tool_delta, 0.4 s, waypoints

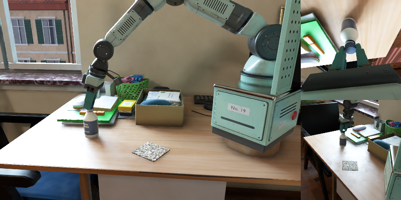R -240 282 844, -32 95 3, -8 0 -100, 29. Camera 420, 0 30 95, 100 0 0

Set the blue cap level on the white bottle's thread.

R500500501500500500514
